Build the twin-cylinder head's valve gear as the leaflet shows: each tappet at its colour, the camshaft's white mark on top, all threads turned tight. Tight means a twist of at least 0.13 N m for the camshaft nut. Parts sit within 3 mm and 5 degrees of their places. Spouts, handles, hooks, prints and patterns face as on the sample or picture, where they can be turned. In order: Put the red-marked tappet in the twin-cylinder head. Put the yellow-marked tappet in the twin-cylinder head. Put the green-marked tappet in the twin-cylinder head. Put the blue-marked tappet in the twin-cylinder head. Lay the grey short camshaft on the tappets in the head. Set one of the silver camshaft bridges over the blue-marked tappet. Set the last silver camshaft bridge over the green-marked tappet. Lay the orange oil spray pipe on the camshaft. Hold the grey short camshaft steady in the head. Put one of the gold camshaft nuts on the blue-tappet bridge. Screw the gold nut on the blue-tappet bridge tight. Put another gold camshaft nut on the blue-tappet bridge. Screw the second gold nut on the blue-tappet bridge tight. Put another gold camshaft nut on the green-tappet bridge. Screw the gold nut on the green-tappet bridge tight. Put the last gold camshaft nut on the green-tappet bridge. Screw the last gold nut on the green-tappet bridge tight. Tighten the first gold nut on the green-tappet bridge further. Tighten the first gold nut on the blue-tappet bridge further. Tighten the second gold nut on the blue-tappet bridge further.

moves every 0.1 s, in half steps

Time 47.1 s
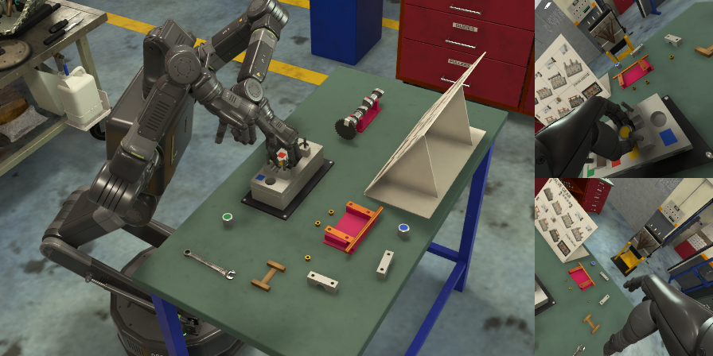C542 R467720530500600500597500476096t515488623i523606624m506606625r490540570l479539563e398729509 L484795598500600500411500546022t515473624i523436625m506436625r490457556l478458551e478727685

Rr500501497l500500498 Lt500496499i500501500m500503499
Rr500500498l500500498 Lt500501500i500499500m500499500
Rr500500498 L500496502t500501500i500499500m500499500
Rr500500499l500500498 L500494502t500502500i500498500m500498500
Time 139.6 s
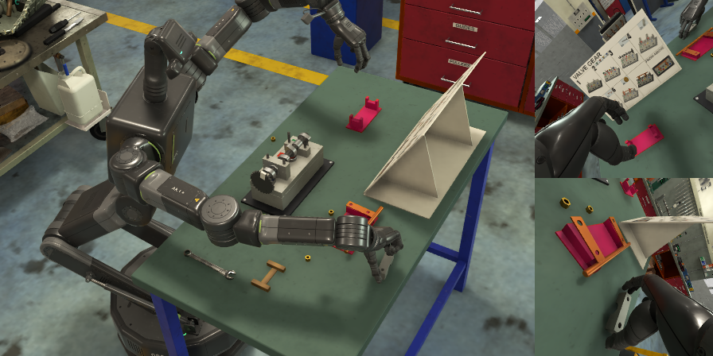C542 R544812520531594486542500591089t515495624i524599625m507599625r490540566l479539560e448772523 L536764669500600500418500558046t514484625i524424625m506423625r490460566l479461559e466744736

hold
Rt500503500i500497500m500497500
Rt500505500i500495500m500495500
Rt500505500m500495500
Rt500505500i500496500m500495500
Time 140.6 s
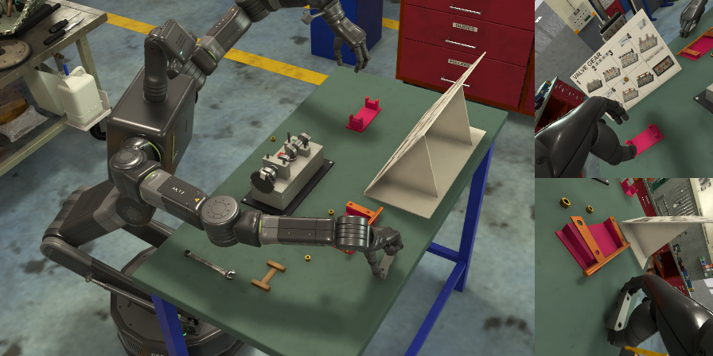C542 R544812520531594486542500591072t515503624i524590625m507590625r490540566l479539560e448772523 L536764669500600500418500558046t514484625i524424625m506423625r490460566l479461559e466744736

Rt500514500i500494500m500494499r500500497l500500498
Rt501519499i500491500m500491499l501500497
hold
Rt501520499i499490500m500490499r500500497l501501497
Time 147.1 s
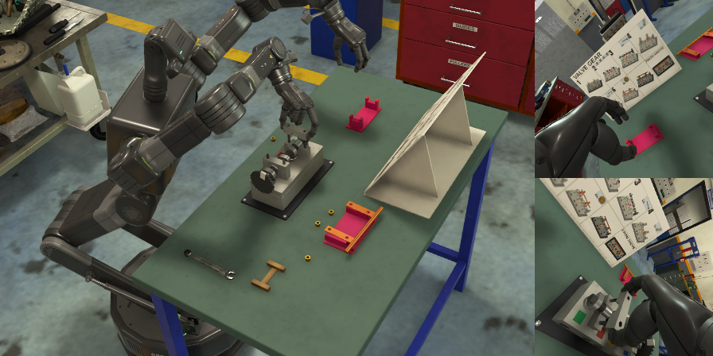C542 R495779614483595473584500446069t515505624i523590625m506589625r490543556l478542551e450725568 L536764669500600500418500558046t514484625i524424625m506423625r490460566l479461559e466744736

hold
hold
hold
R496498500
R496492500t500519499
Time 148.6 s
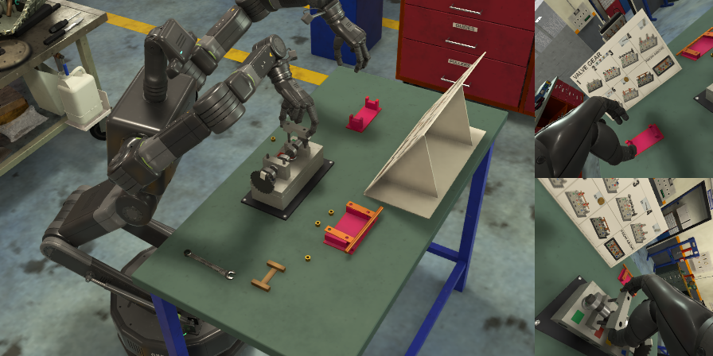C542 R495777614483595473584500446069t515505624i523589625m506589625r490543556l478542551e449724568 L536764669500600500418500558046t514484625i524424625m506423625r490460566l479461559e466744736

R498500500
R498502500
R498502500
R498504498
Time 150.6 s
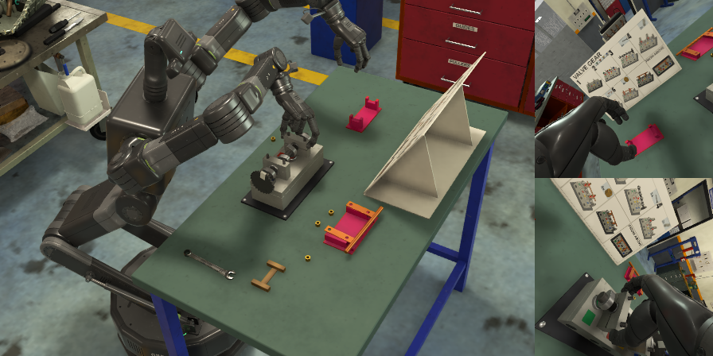C542 R495787614483595473584500446069t514505624i523589625m506589625r490543556l478542551e454731567 L536764669500600500418500558046t514484625i524424625m506423625r490460566l479461559e466744736

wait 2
Rt501514500i500493501m500492500
R496496500t500505500i500498500m500497500
Rt500499500i500501500m500501500
R498492498t500499500i500501500m500501500
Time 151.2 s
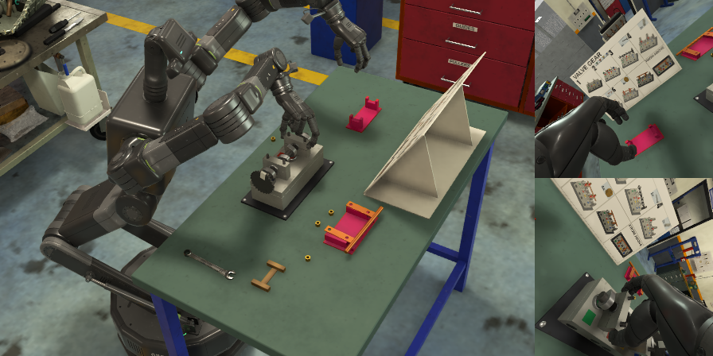C542 R495787614483595473584500446072t514504624i523591625m506591625r490543556l478542551e454731567 L536764669500600500418500558046t514484625i524424625m506423625r490460566l479461559e466744736

R498486498t500498500i500501500m500501500
R496478498t500498500i500502500m500502500
R496476498t500494500i500505500m500505500r500499501l500499501
R498478498t501494500i500506500m500506500r500500503
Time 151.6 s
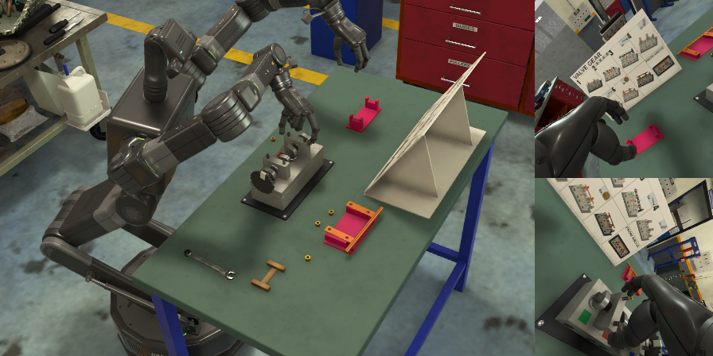C542 R495783614483595473584500446080t514499624i523595625m506595625r490543556l478542551e453730567 L536764669500600500418500558046t514484625i524424625m506423625r490460566l479461559e466744736

Ri500503500m500503500r500499505l500499504
Rr500497505l501497505
Rr500498506l501498506
Rr500500503
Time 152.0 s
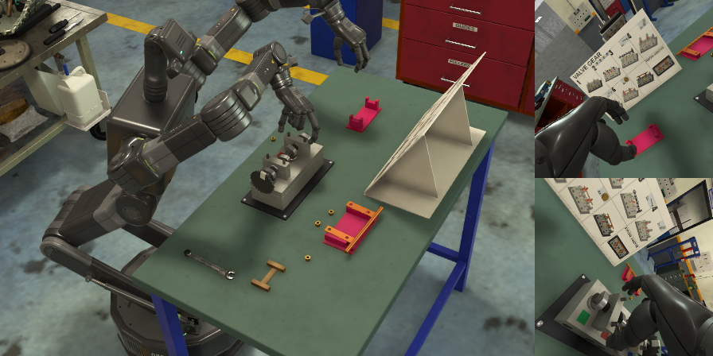C542 R495782614483595473584500446085t515496624i523597625m506597625r490540563l478539557e453729567 L536764669500600500418500558046t514484625i524424625m506423625r490460566l479461559e466744736

R496496500t500504500i500497500m500497500r500500504l501500503
R496486500t500510500i500492500m500492500
R501476494502500498500t500513500i500488500m500488500
R515474469504500496500t500513500i500488500m500488500e480476480
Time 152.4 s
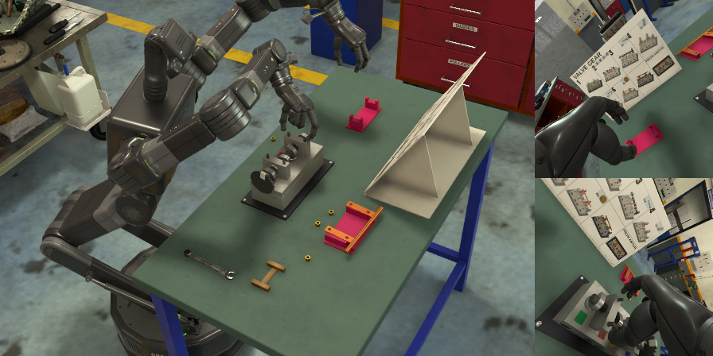C542 R495780614483595474584500446065t515507624i523587625m506587625r490540566l479539559e452729567 L536764669500600500418500558046t514484625i524424625m506423625r490460566l479461559e466744736

R531480440506500495500t500512500i500488500m500488500e475476460
R543492417508500495500t500511500i500488500m500488500e481496436
R548510408511500493500t500510500i500488500m500488500e492518425
R550522408511500493500t500509500i500493500m500490500e494526425
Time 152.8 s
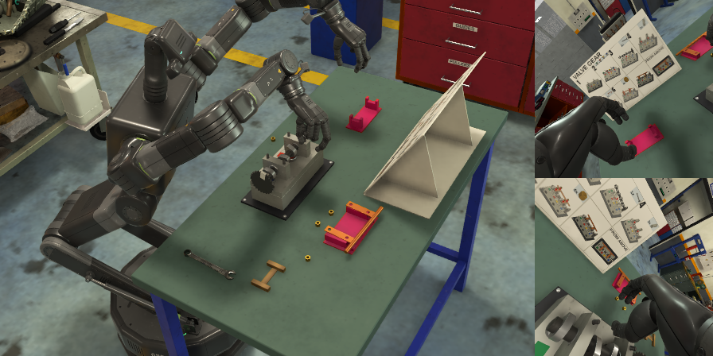C542 R505780597487597481584500446036t515520624i523572625m506572625r490540566l479539559e448727554 L536764669500600500418500558046t514484625i524424625m506423625r490460566l479461559e466744736

R550524408511500493500t500507500i500495500m500495500e492530427
R548530410511500493500t500502500i500496500m501497500e492534433
R548532410511500493500i500499500m501500500e494542435
R548532412509500491500t500503499i500497499m500497499r500500499e493548437
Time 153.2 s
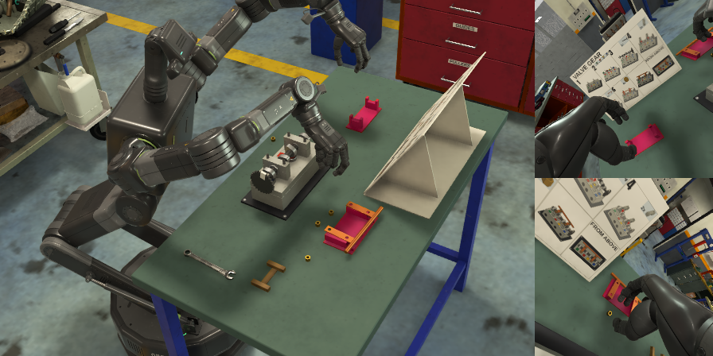C542 R517786578491599488584501446029t515524624i523568625m507568625r490540566l479539559e447734539 L536764669500600500418500558046t514484625i524424625m506423625r490460566l479461559e466744736

R548532410509500491500t500501500i500499500m500499500r500499500e493544445
R548532410511500493500t500504500i500498500m500498500r500500499
R548532410511500493500t501509498i500495499m500496499r500500498l500501498
R545534416509502493500t500500501i500501500m500501500r500500501l500500501
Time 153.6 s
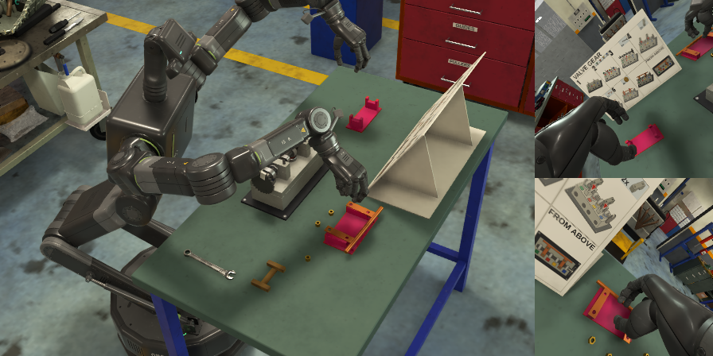C542 R528794560496600496584501446018t516531623i523564625m506565625r490540565l479539558e445744528 L536764669500600500418500558046t514484625i524424625m506423625r490460566l479461559e466744736

R541532423509502493500r500500501l500500501
R533528439506500495500t499495501i500503501
R522524456505500494500
R510518477
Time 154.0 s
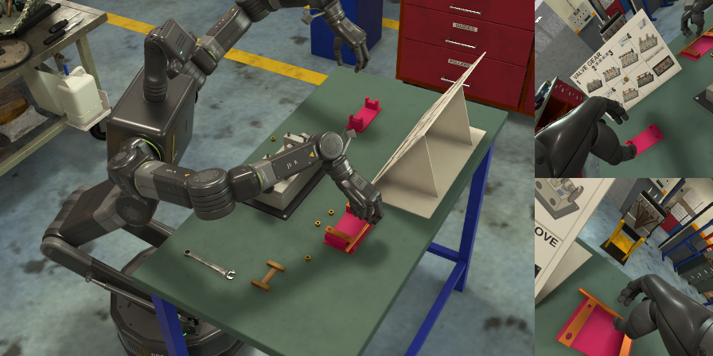C542 R535800548500600500584500445026t515526624i523567626m506568625r490540566l479539560e444750523 L536764669500600500418500558046t514484625i524424625m506423625r490460566l479461559e466744736

R501512490
R498508500
hold
R498502500
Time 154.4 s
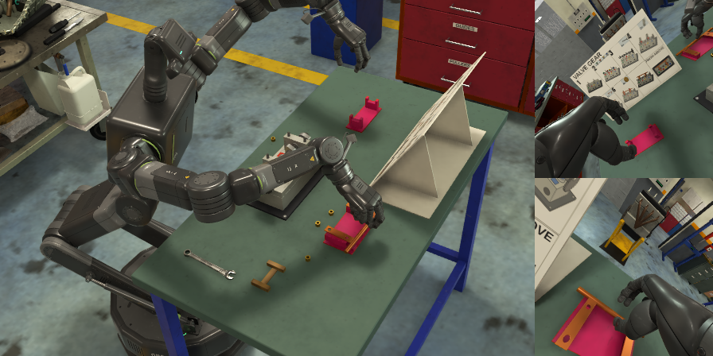C542 R535802548500600500584500445026t515526624i523567626m506568625r490540566l479539560e444752523 L536764669500600500418500558046t514484625i524424625m506423625r490460566l479461559e466744736

hold
hold
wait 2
R498502500500502500500
R496510500500506500500e505498506
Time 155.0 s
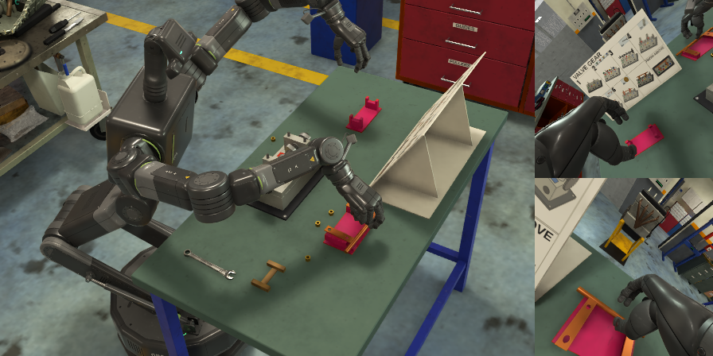C542 R535803548500600500584500445026t515526624i523567626m506568625r490540566l479539560e444752523 L536764669500600500418500558046t514484625i524424625m506423625r490460566l479461559e466744736

R496520500500508500500
R496524500
R496524500500502500500
R496520498
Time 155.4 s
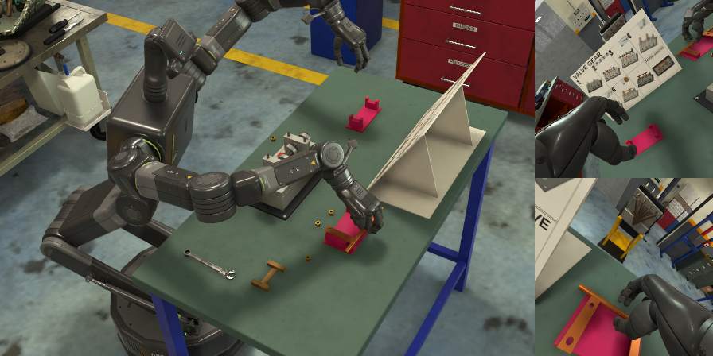C542 R535808548500600500581500442026t515526624i523567626m506568625r490540566l479539560e445753523 L536764669500600500418500558046t514484625i524424625m506423625r490460566l479461559e466744736

R498516498
R498510498
R498504500
hold
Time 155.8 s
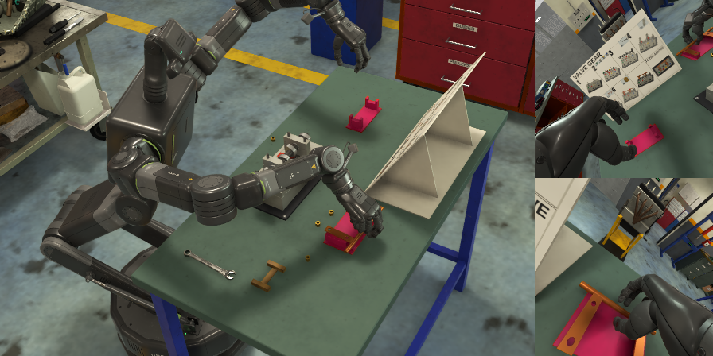C542 R535810548500600500581500442026t515526624i523567626m506568625r490540566l479539560e445755523 L536764669500600500418500558046t514484625i524424625m506423625r490460566l479461559e466744736

hold
hold
Rt500505500i500494500m500495500
hold
Rt500505500i500494500m500495500
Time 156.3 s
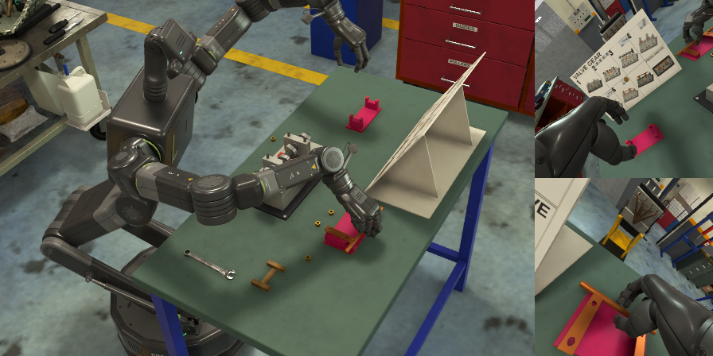C542 R535811548500600500581500442018t515530624i523562626m506563625r490540566l479539560e445755523 L536764669500600500418500558046t514484625i524424625m506423625r490460566l479461559e466744736

Rt500504500i500494500m500495500
Rt500504500i500494500m500495500
Rt500504500i500494500m500495500
Rt500504500i500493499m500495500
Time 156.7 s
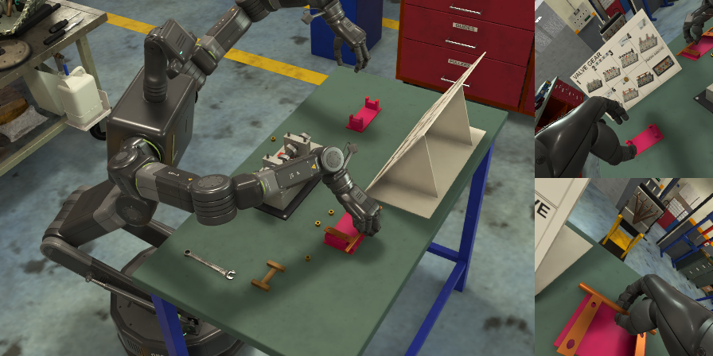C542 R535811548500600500581500442009t515533625i524556626m506558625r490540566l479539560e445755523 L536764669500600500418500558046t514484625i524424625m506423625r490460566l479461559e466744736

Rt500499500i500499499m500495500
Rt500503499i500497499m500499500
Rt501512496i499494498m499497498r500500499l500500499
Rt502521493i498490497m499494496r500500497l500500497
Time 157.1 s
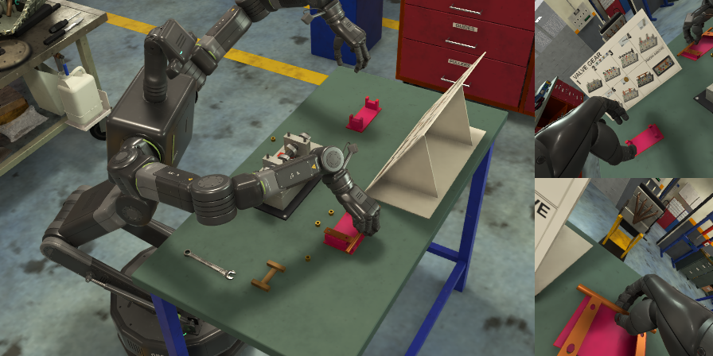C542 R535811548500600500581500442006t514534624i524554626m506556625r490540566l479539559e445755523 L536764669500600500418500558046t514484625i524424625m506423625r490460566l479461559e466744736

Rt503525490i497488495m499490494l501500497
Rt504524491r500500497
Ri497488495r500500497l501501497
hold
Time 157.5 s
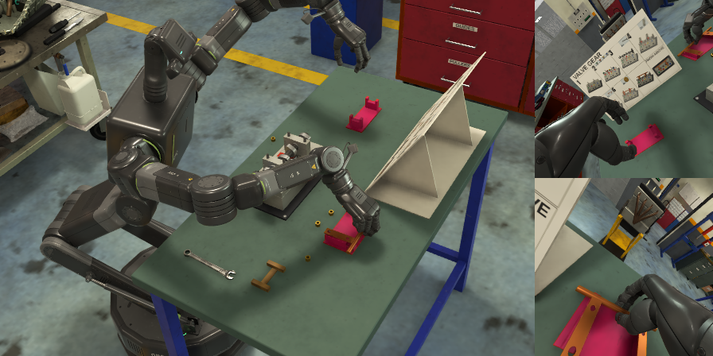C542 R535811548500600500581500442005t514535624i525554625m506556625r490540562l479540555e445755523 L536764669500600500418500558046t514484625i524424625m506423625r490460566l479461559e466744736

Rr500500497
Rr500500497l500500498
R498492500
R498482500r500501497l500500498
R498470500
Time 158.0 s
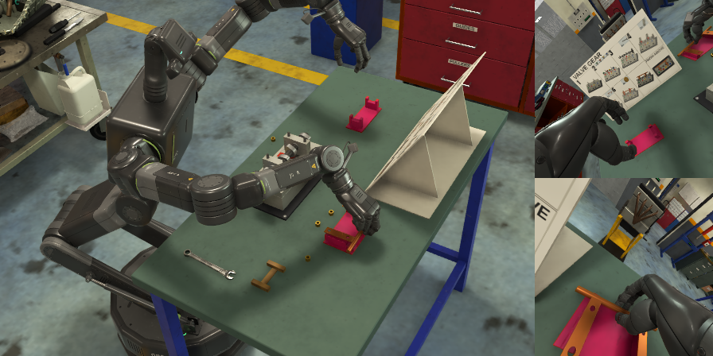C542 R535809548500600500581500442005t514535624i525554625m506556625r490540558l479540553e445754523 L536764669500600500418500558046t514484625i524424625m506423625r490460566l479461559e466744736

R498460500
R486452503r499501499l500501499
R463450509e479470490
R442446517500502500500e469466485
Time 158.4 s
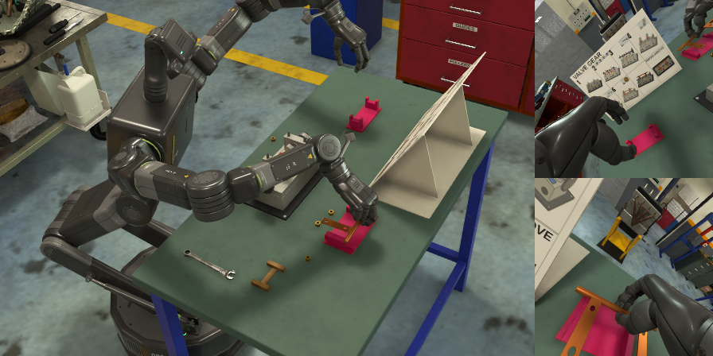C542 R532800549500600500581500442005t514535624i525554625m506556625r490541557l478541551e442750522 L536764669500600500418500558046t514484625i524424625m506423625r490460566l479461559e466744736

R429442526i496488495r500502499l500501499e465462485
R425438534502502500500
R426436540
R430436546500502500500
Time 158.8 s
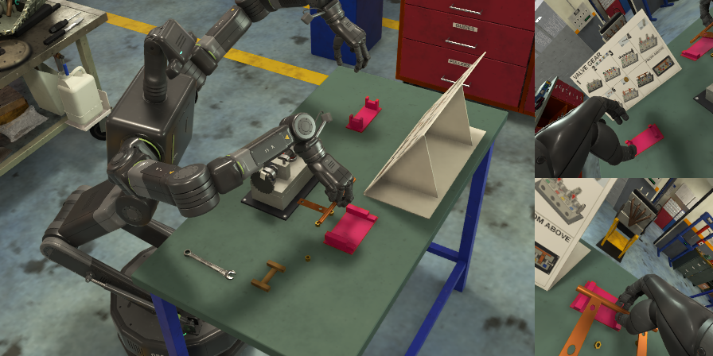C542 R517788556501600500581500441005t514535624i524554626m506556625r490543556l478542551e435742519 L536764669500600500418500558046t514484625i524424625m506423625r490460566l479461559e466744736

R435436553
R440442563500502500500
R445452574e501460530
R453466582500502500500e510460541
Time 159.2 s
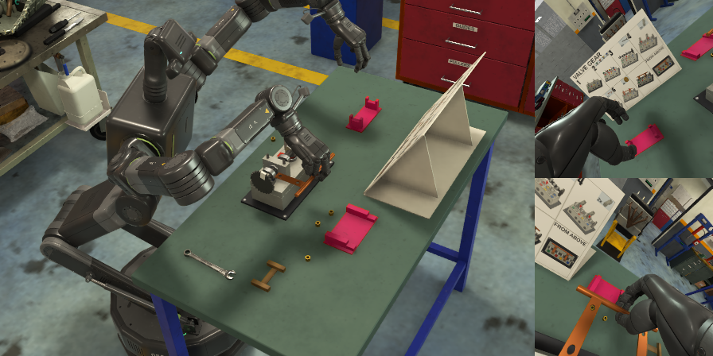C542 R504777568502600500580499440005t514535624i524554626m506556625r490543556l478542550e433734522 L536764669500600500418500558046t514484625i524424625m506423625r490460566l479461559e466744736

R460476593e522464552
R470484592502502500500e529472557
R481488585e529476559
R488494571500502500500
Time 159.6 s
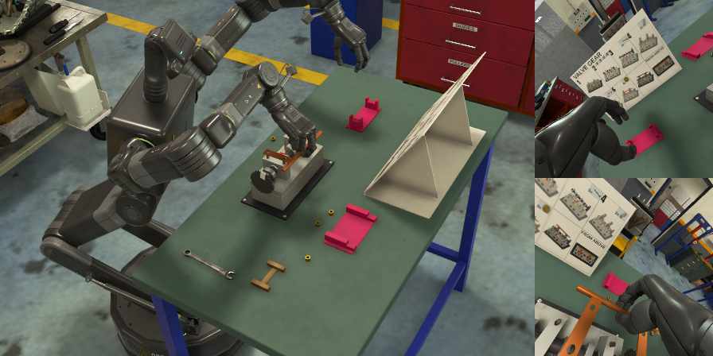C542 R498773587502600500579499439005t514535624i524554626m506556625r490543556l478542550e437728534 L536764669500600500418500558046t514484625i524424625m506423625r490460566l479461559e466744736

R493500556
R497504534
R497512514
R496514500
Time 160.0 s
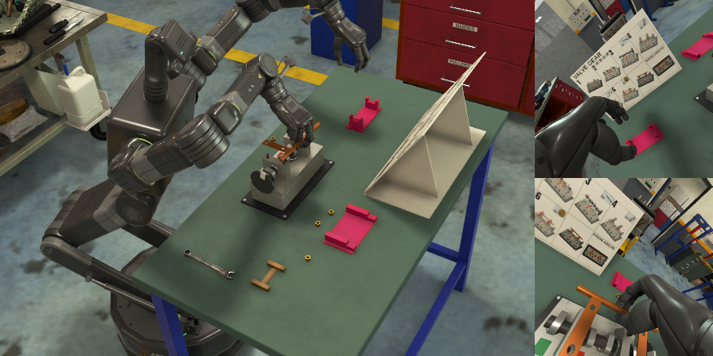C542 R497775596502600500578498438005t514535624i524554626m506556625r490543556l478542550e441726540 L536764669500600500418500558046t514484625i524424625m506423625r490460566l479461559e466744736

R496512498
R498506498
R498504498
R498502498
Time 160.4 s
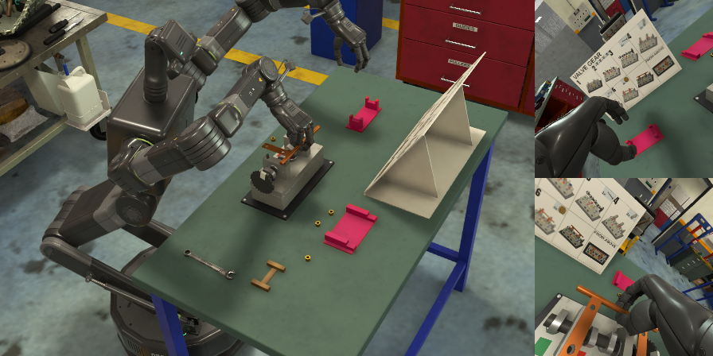C542 R497777596502600500579498438005t514535624i524554626m506556625r490543556l478542550e442727540 L536764669500600500418500558046t514484625i524424625m506423625r490460566l479461559e466744736

hold
hold
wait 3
R496502500504498498500
R496506498506494499500
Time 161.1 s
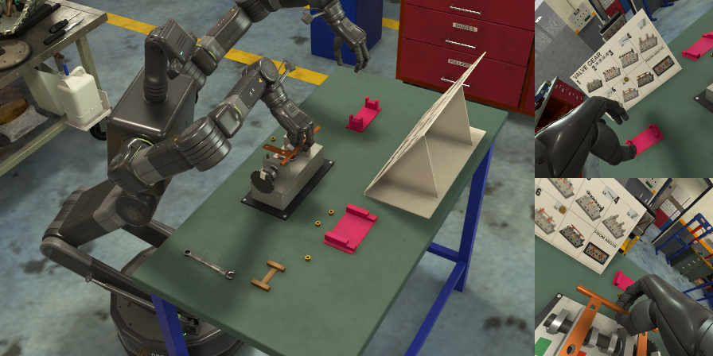C542 R497778596502600501579499438005t514535624i524554626m506556625r490543556l478542550e442728539 L536764669500600500418500558046t514484625i524424625m506423625r490460566l479461559e466744736

R496510498506496499500
R498514498
R498514500
R498510500
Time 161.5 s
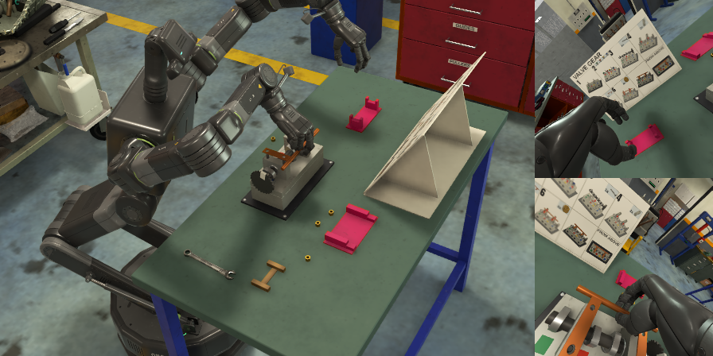C542 R497781596503600503580500440005t514535624i524554626m506556625r490543556l478542550e442730537 L536764669500600500418500558046t514484625i524424625m506423625r490460566l479461559e466744736

R496504498
R496502498
hold
hold
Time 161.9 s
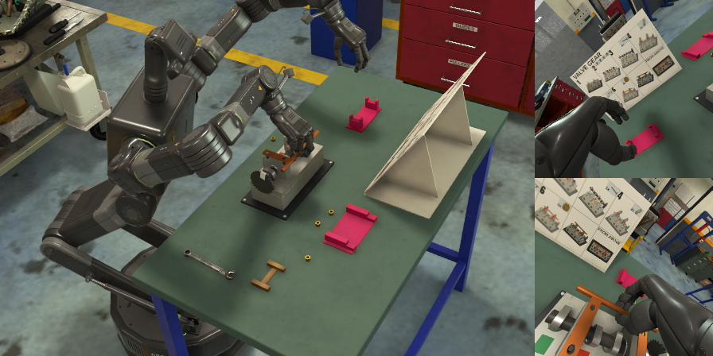C542 R497782596503600503580500440005t514535624i524554626m506556625r490543556l478542550e442730537 L536764669500600500418500558046t514484625i524424625m506423625r490460566l479461559e466744736

R498498498
hold
hold
Rm500491496
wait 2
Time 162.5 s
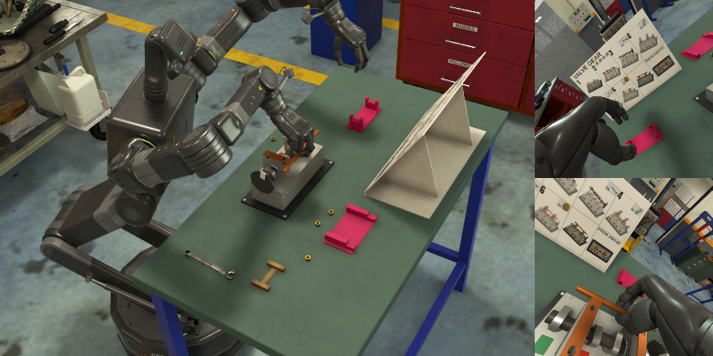C542 R497782596503600503580500440005t514535624i524554626m507556625r490543556l478542550e442730537 L536764669500600500418500558046t514484625i524424625m506423625r490460566l479461559e466744736

hold
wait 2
R498496500498502500500
R496496500496504500500
R496498500
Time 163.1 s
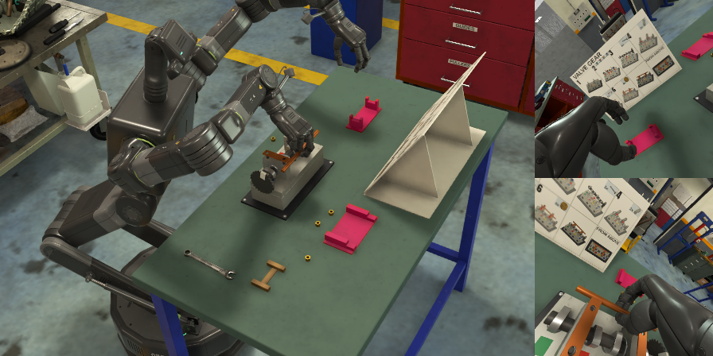C542 R497782596503600502579499438005t514535624i524554626m507556625r490543556l478542550e443730538 L536764669500600500418500558046t514484625i524424625m506423625r490460566l479461559e466744736

R498502500
R498504498
R498506498
R498506498
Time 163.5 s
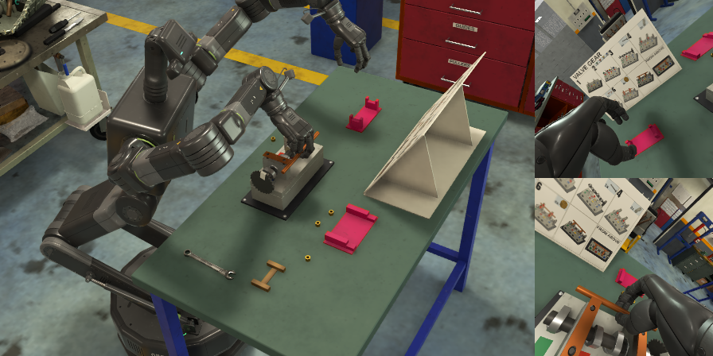C542 R497783596503600501579499438005t514535624i524554626m507556625r490543556l478542550e443730538 L536764669500600500418500558046t514484625i524424625m506423625r490460566l479461559e466744736

R496506500t505524490
R496506500e500496504
R496506500e500496504
R496504498
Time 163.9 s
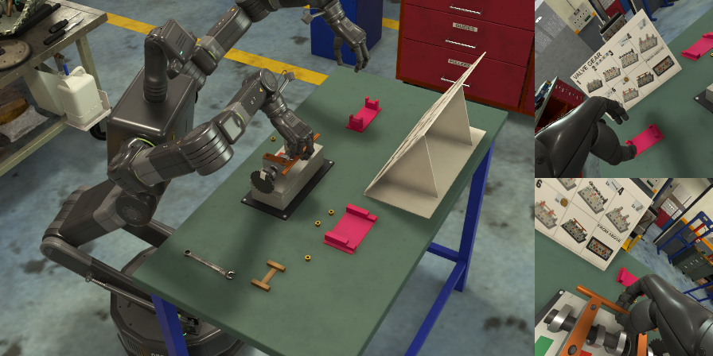C542 R497785596503600501579499438005t515535624i524554626m507556625r490543556l478542550e443730538 L536764669500600500418500558046t514484625i524424625m506423625r490460566l479461559e466744736

R498506498
R498504498
hold
hold
